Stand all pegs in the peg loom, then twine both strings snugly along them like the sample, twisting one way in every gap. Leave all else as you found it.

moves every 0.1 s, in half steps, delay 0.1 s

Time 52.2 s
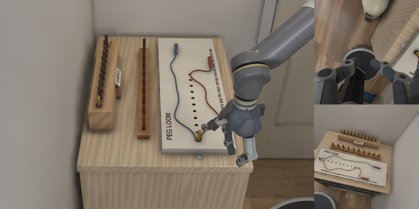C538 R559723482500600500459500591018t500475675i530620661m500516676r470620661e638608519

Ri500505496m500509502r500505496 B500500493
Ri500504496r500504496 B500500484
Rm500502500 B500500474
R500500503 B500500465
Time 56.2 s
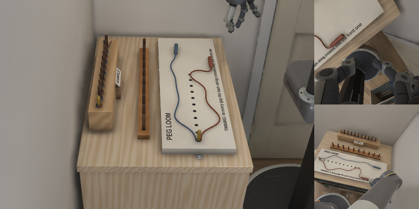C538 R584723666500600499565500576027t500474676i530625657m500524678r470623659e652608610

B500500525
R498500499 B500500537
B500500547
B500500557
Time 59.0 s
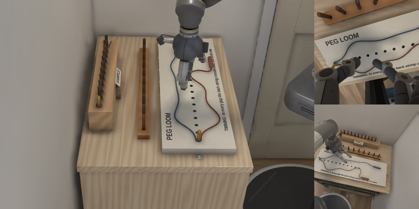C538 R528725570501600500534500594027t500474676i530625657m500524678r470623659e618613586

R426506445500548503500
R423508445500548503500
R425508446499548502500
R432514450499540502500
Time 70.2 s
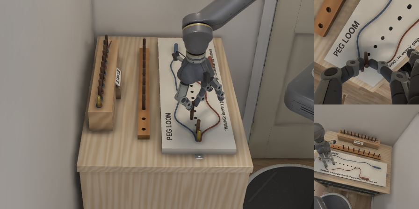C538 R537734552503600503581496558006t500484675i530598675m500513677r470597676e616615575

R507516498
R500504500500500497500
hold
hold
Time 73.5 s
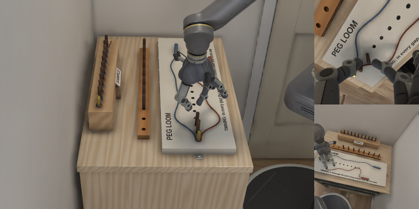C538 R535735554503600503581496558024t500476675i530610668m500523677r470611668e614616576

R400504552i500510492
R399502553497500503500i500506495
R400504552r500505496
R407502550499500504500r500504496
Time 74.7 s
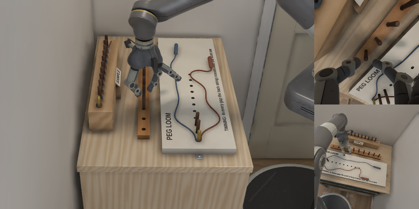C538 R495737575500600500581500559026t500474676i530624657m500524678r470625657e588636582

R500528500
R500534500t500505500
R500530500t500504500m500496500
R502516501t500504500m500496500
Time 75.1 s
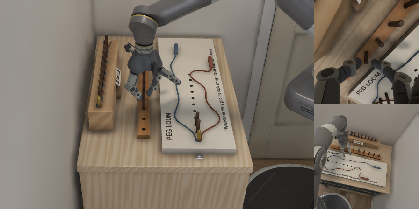C538 R495742574501600500581499559019t500478676i530624657m500520678r470625657e586637582

R502506501t500504500m500496500
Rt500504500m500496500
Rt500504500m500496500
Rt500504500m500496500
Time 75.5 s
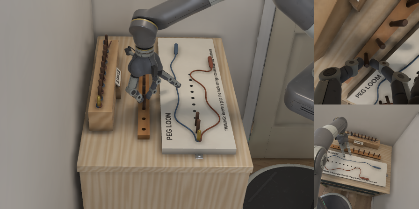C538 R495745575500600500581500559010t500483676i530624657m500516678r470625657e586638582

R500498500t500502499m500496498
R500490500t500507497i500496504m500488495r500495504
R500480500t500512494i500493506m500480490r500493506
R500468500t500514494i500493506m500479490r500493506
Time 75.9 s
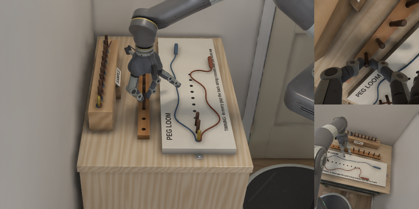C538 R495743575500600500581500559007t500484675i530623659m500514677r470622659e586638582

R502462501t500514494i500492506m500479490r500492506
R510462498i500492506r500492506
R521468494i500492506r500492506
R547482485501500498500i500492505r500492505e536464501
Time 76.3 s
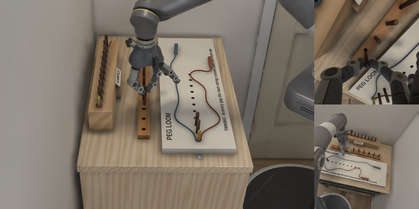C538 R497735574500600500581500559006t500485675i530612667m500514677r470612667e590633582

R575494477i500492505r500492505
R594498473503500497500i500494504r500492505
R605500469i500493504r500492504
R608500466501500496500
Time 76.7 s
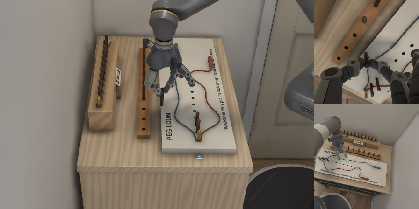C538 R516734568501600502581498559006t500485675i530604672m500514677r470603673e604622580

R607500468502500494500i500498501r500496502
R594500473i500498501r500495502
R575502477501500496500
R547512485
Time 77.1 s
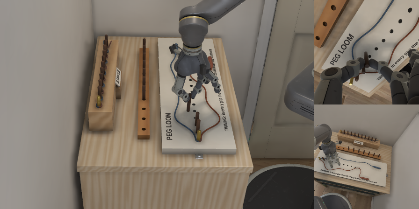C538 R537734562503600503581496558006t500485675i530600674m500514677r470596676e617614579

R522520493
R505514497i500498501
R503504500
hold
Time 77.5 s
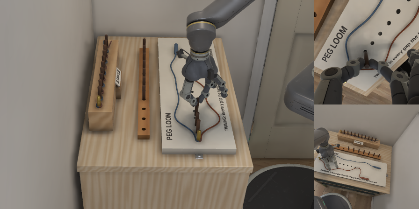C538 R540737561504600503581495559006t500485675i530599675m500514677r470595676e617614578

R500500500
hold
R497506500
R497512500
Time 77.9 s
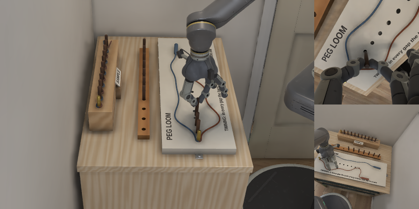C538 R540738561504600503581495559006t500485675i530598675m500514677r470595676e617614578

R498512499
R500510500
R502510501
R500512500
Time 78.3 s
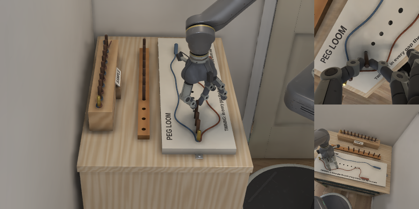C538 R540740561504600503581495558006t500485675i530598675m500514677r470595676e616614578

hold
R500502500
hold
hold
R500512500t500520490m500469484r500501500
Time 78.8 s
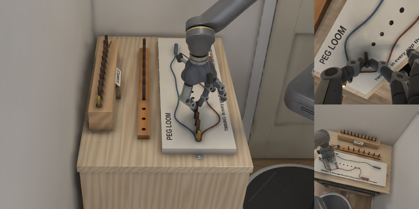C538 R540741561504600503581495558006t500485675i530598675m500514677r470595676e615615578

R500522500t500523488m500465480
R502528501t500523488m500464480r500499500
R502526501i500499500r500499500
R500518500
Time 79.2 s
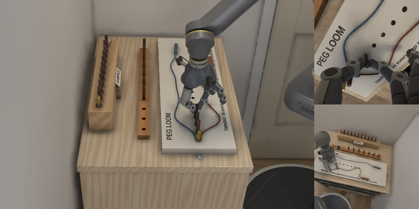C538 R540745561504600503581495559005t500486674i530598675m500514677r470595676e613616578

hold
Rt500522489i500498501
hold
Rt500517492m500472486
R503502500t500506498i500501500m500490497
R503498500t500499500i500502499m500501500
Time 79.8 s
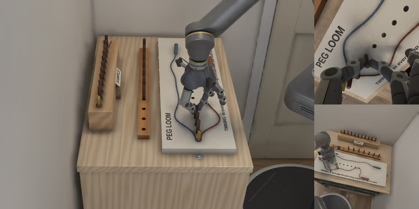C538 R540745561504600503581495559005t500486674i530596676m500514677r470595676e613616577

R500498500t500498500m500502500
R500494500t500497500m500503500
R500478500t500496500m500503500
R500462500t500492500i500513492m500507500r500514493
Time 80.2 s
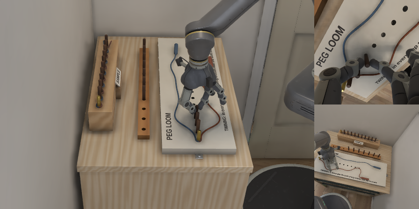C538 R540743561504600503581495559012t500482675i530597675m500518677r470595676e614615578

R495456503t500493501i500517490r500517491
R488458508t500494501i500521486r500517490
R470472519i500515490m500502501r500516489
R450490531499500502500i500511492r500514490
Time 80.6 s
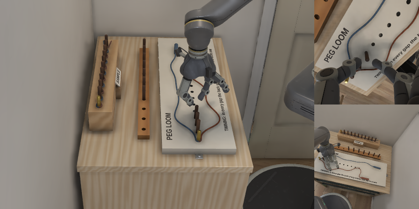C538 R538735562504600503581495559024t500476675i530616664m500523677r470611667e617614578

R430502542i500506495r500510492
R419502549499500502500t500499500i500503497r500505495
R415502553499500504500i500502498
R414502555i500504496
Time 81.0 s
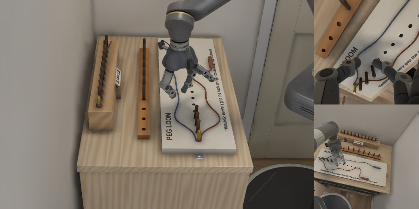C538 R522735571503600502581496559026t500474676i530621660m500524678r470623658e608619580

R414502555497500503500e443544527
R413502552497500503500r500501500e444548528
R423502547499500504500r500501500
R436504538499500504500
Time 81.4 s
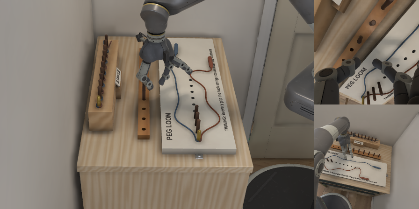C538 R503735583502600501581498559026t500474676i530622660m500524678r470625656e595629586

R459508526
R479512516
R492508503
hold
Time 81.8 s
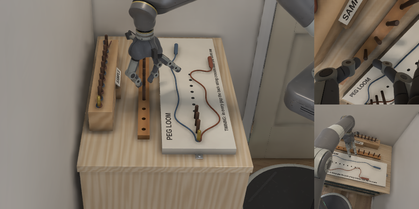C538 R495737588501600500581499559026t500474676i530622660m500524678r470625657e588636588

R500500500
hold
R500502500t500504500i500503497m500495500
R500514500t500505500
R502526501m500494500
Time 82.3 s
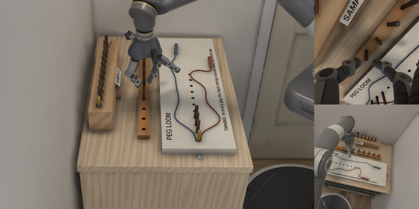C538 R495738588500600500581500559023t500475676i530621660m500522678r470625657e588636588

R502532501t500505500m500494500
R500530500t500505500m500494500
R500518500m500494500
Rt500504500m500494499
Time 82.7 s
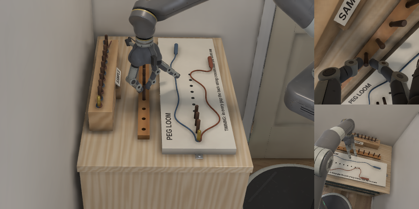C538 R495744588500600500581500559011t500481676i530621661m500515678r470625657e586638588

Rt500501500m500498499
Rt500506498i500502498m500490496r500498502
Rt500511495i500498501m500482491r500494505
R500498500t500515493i500495504m500477488r500491508
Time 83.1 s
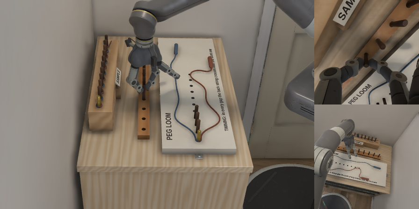C538 R495745588500600500581500559008t500482676i530620661m500513678r470624658e586638588

R500490500i500493505m500478490r500492507
R500480500i500495504m500478490r500492506
R500468500t500514494i500497502r500492506
R503462500r500494504
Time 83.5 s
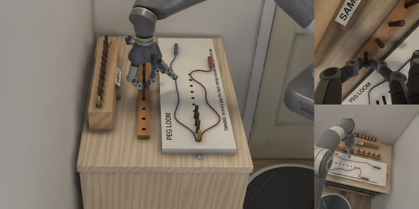C538 R495742588500600500581500559006t500483675i530609670m500512678r470613667e587637588

R510464498i500500499r500498501
R522470493
R548480481501500498500
R574492469
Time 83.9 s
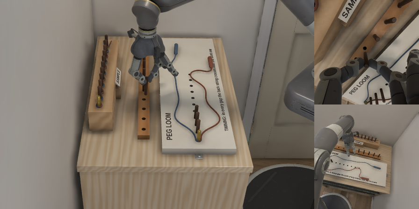C538 R498734587500600500581500559006t500483675i530603673m500512678r470604673e590633587

R593498461503500497500
R605500461
R609500459501500496500
R608500460502500494500
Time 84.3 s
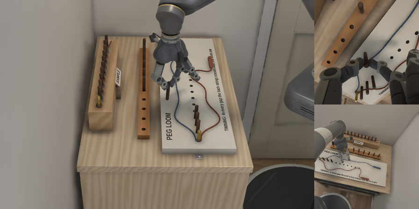C538 R519734579501600502581498559006t500483675i530603674m500512678r470603673e604621584

R592500463
R576504470501500496500
R549512479
R522520490
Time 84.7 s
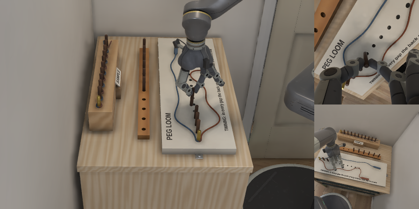C538 R539735571503600503581496559006t500483675i530603674m500512678r470603673e619613581

R507514495
hold
hold
hold
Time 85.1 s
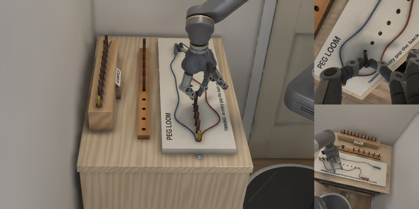C538 R540737570504600503581495559006t500484675i530603674m500513678r470603673e619613581

R499508502501500498500
R499512502503500497500
R500512500
R500510500
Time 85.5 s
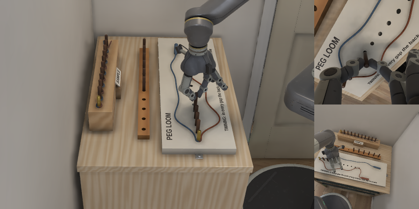C538 R540739571505600504581493559006t500484675i530603674m500513678r470603673e617614580

R500510500e494502508
R500512500
hold
hold
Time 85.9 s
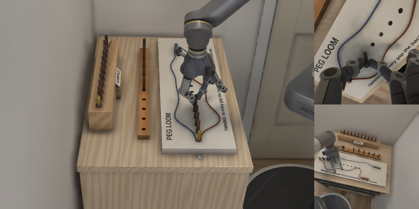C538 R540741570505600504581493559006t500484675i530603674m500513678r470603673e615615581

hold
hold
R500510500t500520491i500506496m500467482
R500522500t500523489m500463478
R502526501m500462478r500505497
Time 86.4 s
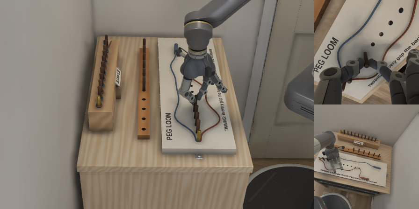C538 R540742570505600504581493559005t500484675i530603674m500513678r470603673e615615581

R502526501i500505497m500462477
R502518501
hold
hold
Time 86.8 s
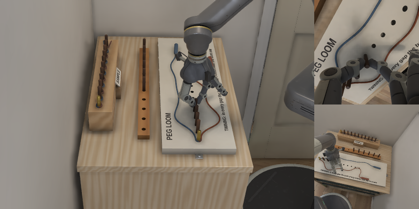C538 R540746570505600504581494559004t500485674i530606672m500513678r470607671e613616581

R500502500t500511495i500499500m500479490
R500498500t500499500i500498501m500499500r500499500
R499498502t500499500m500501500
R499492502t500498500i500499501m500502500
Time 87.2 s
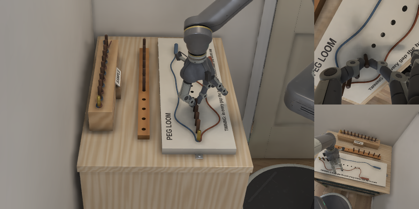C538 R540745570505600504581493559006t500484674i530606671m500513678r470607671e613616581

R502476501t500497500m500503500r500499501
R502460501t500492500i500505497m500509499r500503498
R496456505t500490501i500509493r500511492
R487460510t500493501i500512491r500514489
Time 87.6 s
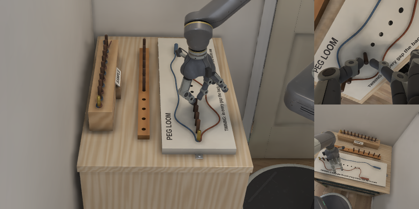C538 R540740571505600504581494559014t500480675i530606671m500518678r470607671e616614581

R468476522499500502500t500497501i500508494m500503500r500513490
R449490535i500514488r500509493
R429500550499500502500i500512490r500505496
R417502558497500503500r500503498
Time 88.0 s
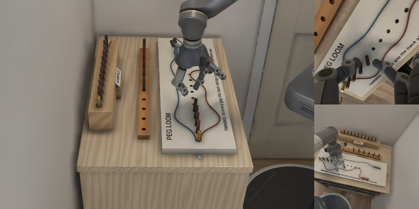C538 R531735577504600503581495559027t500474676i530616664m500524678r470623659e611617583

R414502561
R414502561497500503500
R414504561498502506500i500503497
R417502560
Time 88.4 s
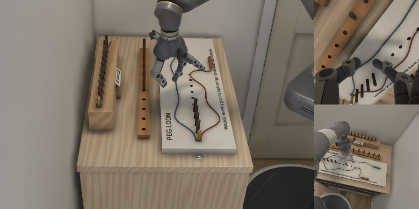C538 R512735590503600501581497559027t500474676i530623659m500524678r470624657e598626588

R425500554499500504500
R434502543i500503497
R456508530499500504500
R477512517
